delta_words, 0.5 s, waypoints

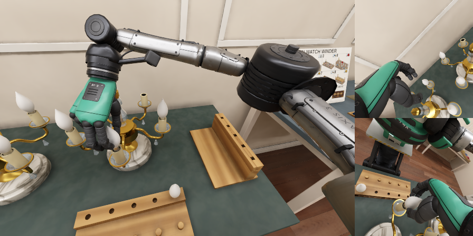R -149 265 232, -2 100 4, -18 4 -98, 28, tips 16 26 124, 24 69 125, 6 68 125, -10 42 56, -22 42 51. L -431 56 285, 0 100 0, 4 0 -100, 43, tips 15 -18 124, 24 -76 125, 6 -76 125, -10 -40 66, -21 -39 59. Base. Head -14 32. Camera 519, 2 65 76, 100 -4 0

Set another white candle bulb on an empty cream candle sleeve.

R right 1 down 1 away 1 cw 40 tipleft 1 close 15t501512497i499494499m500494498r500500501l500500500 L right 0 close 1t500500500i500500500m500500500r500500500l499500500 B500500500
